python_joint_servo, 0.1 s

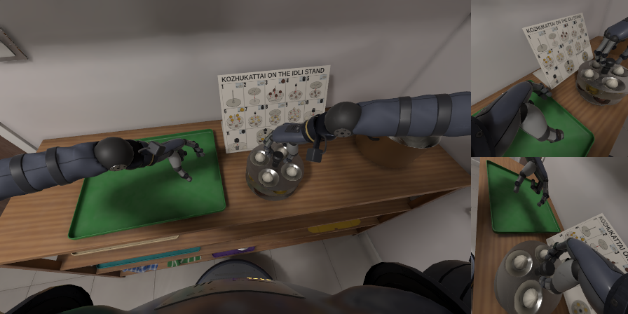R joints 108 57 -128 123 73 -30 19, 450 -157 166, 0 0 -100, 60 80 0, 37, tips 15 21 125, 23 72 126, 6 73 126, -10 39 64, -22 40 58. L joints 70 62 -93 125 53 -34 68, 441 104 151, -15 -48 -86, -95 31 0, 76, tips 15 -1 124, 24 -92 125, 6 -92 125, -10 -40 66, -21 -39 60. Torso joints 800. Base. Head -3 55. Camera 122 -4 641, 57 -3 -82, -6 -100 0
right.servo_j([1.892, 0.997, -2.236, 2.153, 1.279, -0.524, 0.340])
right.gripper.move(0.037)
right.move_thumb(0.015, 0.021, 0.125)
right.move_index(0.023, 0.072, 0.126)
right.move_middle(0.006, 0.073, 0.126)
right.move_ring(-0.010, 0.039, 0.064)
right.move_little(-0.022, 0.040, 0.058)
left.servo_j([1.223, 1.086, -1.628, 2.181, 0.917, -0.594, 1.189])
left.gripper.move(0.076)
left.move_thumb(0.015, -0.001, 0.124)
left.move_index(0.024, -0.092, 0.125)
left.move_middle(0.006, -0.092, 0.125)
left.move_ring(-0.010, -0.040, 0.066)
left.move_little(-0.021, -0.039, 0.060)
torso.move(0.800)
base.move(0.000, 0.000, 0.000)
head.move(-0.060, 0.960)

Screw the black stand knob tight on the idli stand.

right.servo_j([1.848, 0.998, -2.178, 2.065, 1.676, -0.537, -0.229])
right.move_index(0.024, 0.072, 0.126)
right.move_middle(0.006, 0.073, 0.125)
right.move_ring(-0.010, 0.039, 0.066)
right.move_little(-0.021, 0.039, 0.059)
left.servo_j([1.224, 1.084, -1.628, 2.181, 0.916, -0.597, 1.190])
